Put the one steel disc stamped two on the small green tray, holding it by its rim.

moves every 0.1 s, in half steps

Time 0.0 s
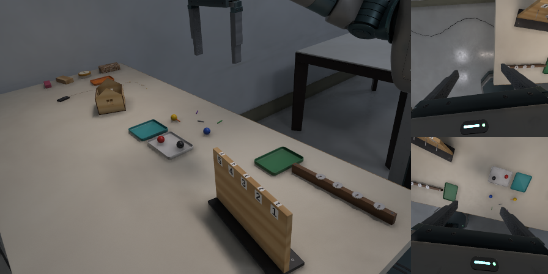C529 R502560462500600500432500573128e531509542 L591575338500600500432500573128e675521343

R502498502500500500487 L502498502
R505500495498500502500
R509502484497502505487
R518510461490504510500
R527518435485506515487
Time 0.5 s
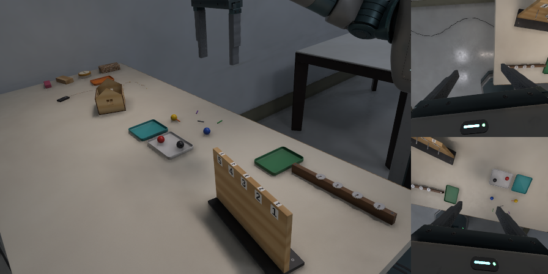C529 R504562459497600497433500574091e531509541 L591575338500600500432500573128e675521343

R538528410478506523500
R545534391475508528487e499494465
R550538379472510530500e501490455
R551540373472510530487e502486442
R551540373470510533500e504488430
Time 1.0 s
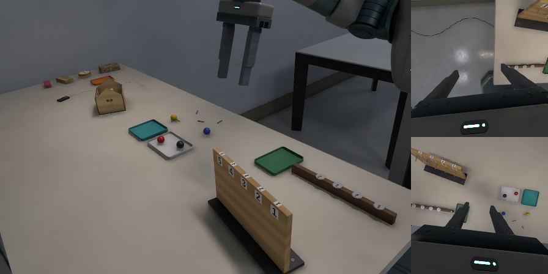C529 R510568439478596484438499578064e531507535 L591575338500600500432500573128e675521343

R551542373470508533487e505488417
R549542373470508533500
R549542373472508532487
R547544374472510534500
R547546374472510534500
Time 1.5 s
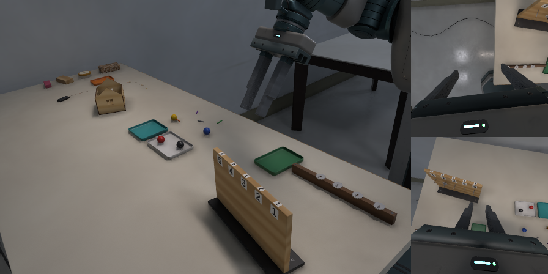C529 R520578410452582469444499583038e533505515 L591575338500600500432500573128e675521343

R545548374473510536500
R544548376475508536500e537526343
R540550377475508536500e544538340
R536552378475508536500e550552338 L502498502
R531556383477510536500
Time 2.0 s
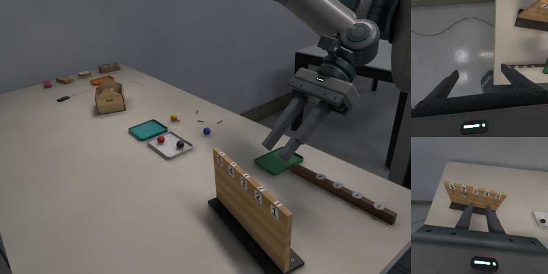C529 R527589385432562461450499587038e539510484 L591575337500600500432500573128e675521343

R524560389477510536500
R516558409480508531500
R506552431485506526500
R497538458490504519500
R495524478492502512500
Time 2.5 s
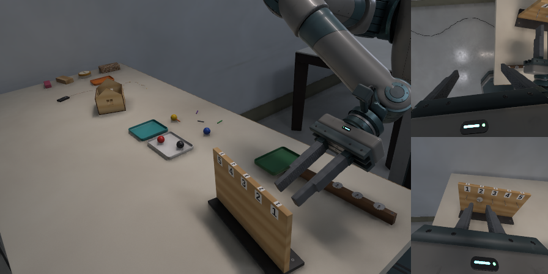C529 R529599369421545460455500589038e548524461 L591575337500600500432500573128e675521343

R494512493
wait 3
R500498502
hold
hold
R501496504
hold
hold
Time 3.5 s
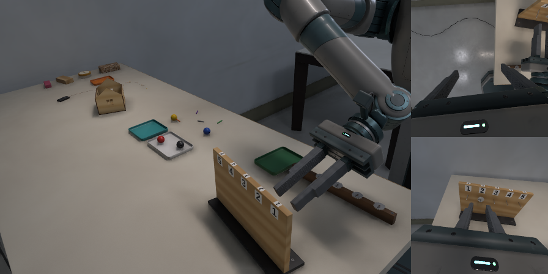C529 R528601368419543459455500589038e548526459 L591575337500600500432500573128e675521343

hold
R496498503
R492498500
R481496496500500502500
R472496492
R465496487
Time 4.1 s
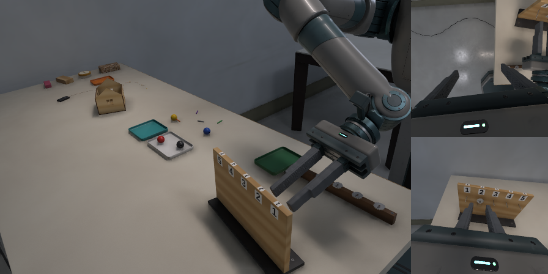C529 R525601367419542459455500589038e548526459 L591575337500600500432500573128e675521343

R464496485
R471498488
R480498492
hold
hold
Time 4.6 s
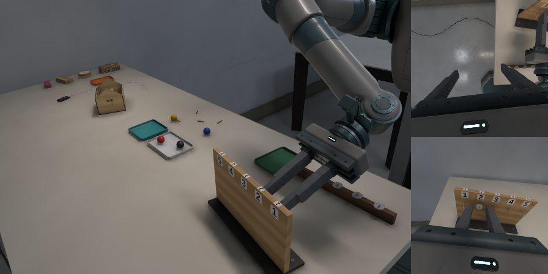C529 R520601365419542459455499589038e547527460 L591575337500600500432500573128e675521343

hold
R500498502498500500477
hold
hold
R498496502500500500500
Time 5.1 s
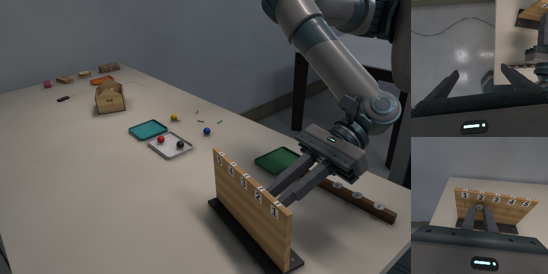C529 R520601365419542459455500589021e547527460 L591575337500600500432500573128e675521343

hold
R498496502500500500492
R501498504
hold
R501498504
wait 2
R508498507
R515498511
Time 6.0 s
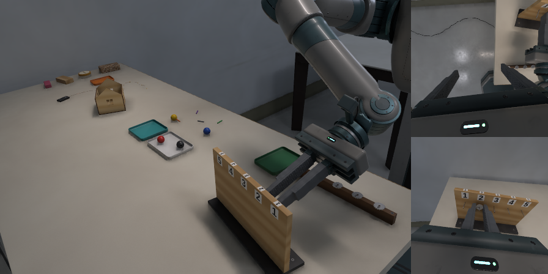C529 R520601365419542459455500589021e547527460 L591575337500600500432500573128e675521343

R521496514
R524496517
R529498521502500498500
R532498528505500493500
R536500546509500484500
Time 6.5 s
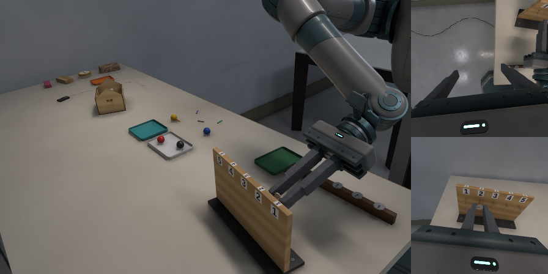C529 R524601367419542459455500589021e547526460 L591575337500600500432500573128e675521343

R540502563513500475500
R538504582517500466500
R534506593520500461500
R528508596522500459500
R524508597524500456500
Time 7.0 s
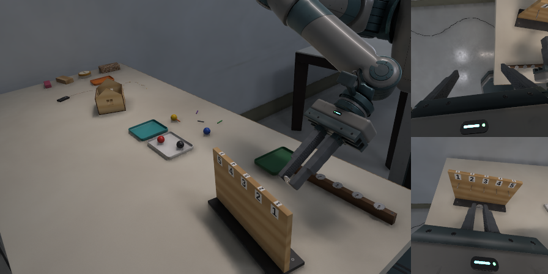C529 R532602381429561464455500589021e541519472 L591575337500600500432500573128e675521343

R520510596524500456500
R517510592524500456500e462486582
R513514591524502456500
R513514591524502456500
R511516592524500456500
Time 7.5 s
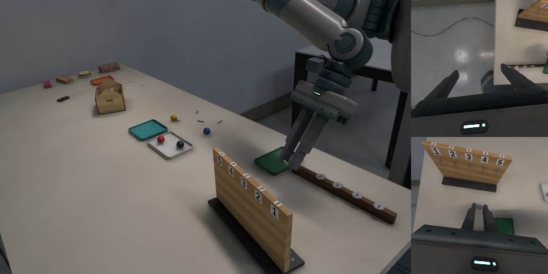C529 R536605401454586477455500589021e534517489 L591575337500600500432500573128e675521343

R511516592524500456500
R509520590524500456500
R509524590524500456500
R507528593524500456500
R507534593524500458500
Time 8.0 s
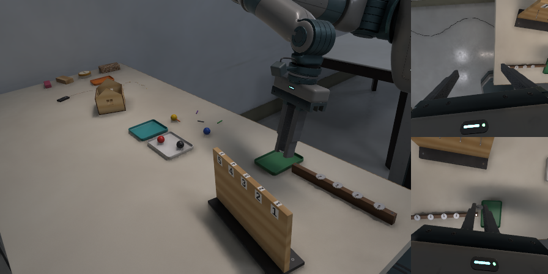C529 R538608418479597489455500589021e527521505 L591575338500600500432500573128e675521343

R505544585522500461500
R505550573519500465500e480546533
R504548550515500472500
R502538530510500481500
R503524514
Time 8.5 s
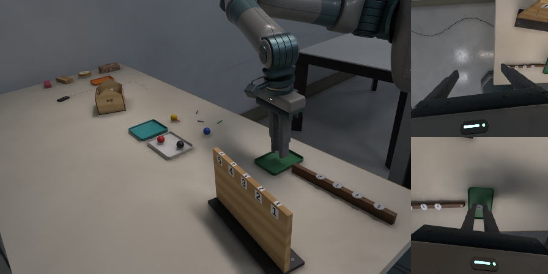C529 R539618432506600503455500589021e523530512 L591575338500600500432500573128e675521343

R503512505
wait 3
R500498502
hold
R500500502
R502504502
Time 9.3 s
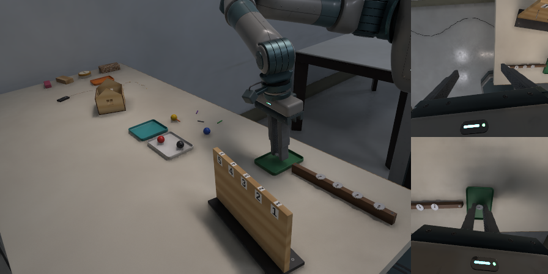C529 R539620433508600504455500589021e523531512 L591575338500600500432500573128e675521343

R502510502
R502512502
R500512500
R500508500
R502506500
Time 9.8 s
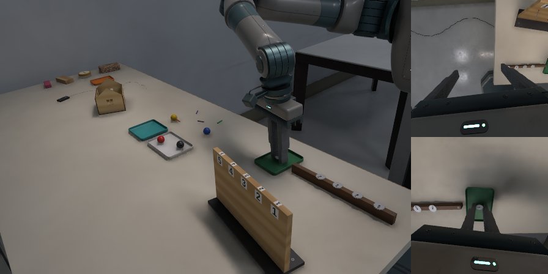C529 R539623433508600504455500589021e523532512 L591575338500600500432500573128e675521343

R502502502
hold
hold
R502498502500500500511
hold
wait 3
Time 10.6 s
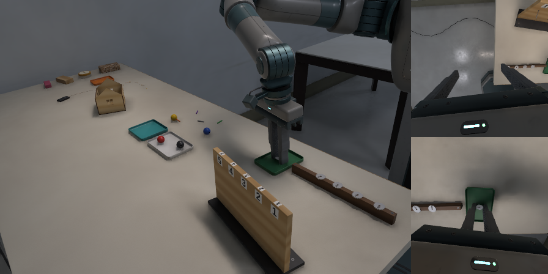C529 R539623433508600504455500589021e523533512 L591575338500600500432500573128e675521343

hold
R500496500
R500484500
R500468500500500500528
R500440502
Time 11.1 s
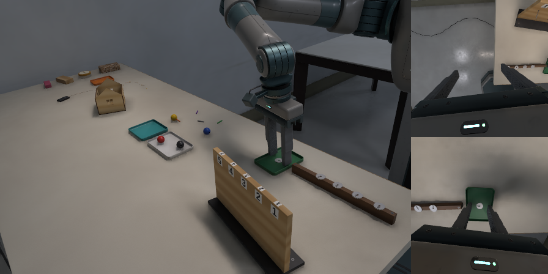C529 R539622433508600504455500589046e523532512 L591575338500600500432500573128e675521343

R501416504500500500540e509460506
R500398502500500500540e513450505
R502394502500500500539e515448505
R502410502
R502432502
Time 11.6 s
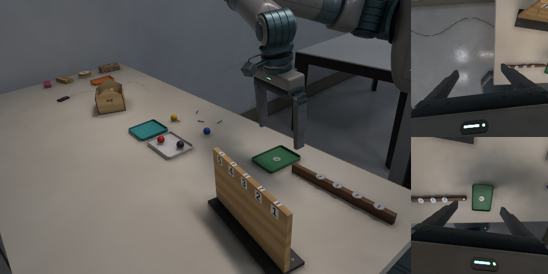C529 R539603433508600503455500589128e525523515 L591575338500600500432500573128e675521343

R502460502
hold
hold
hold
hold
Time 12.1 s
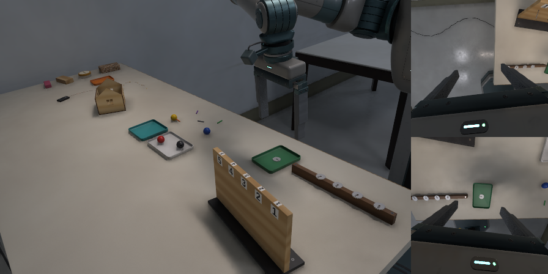C529 R539598433508600504455500589128e526521515 L591575338500600500432500573128e675521343

hold
R500498502
hold
hold
hold
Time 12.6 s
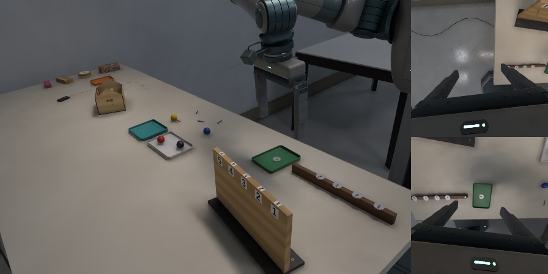C529 R539598433508600504454500589128e526521515 L591575338500600500432500573128e675521343

done
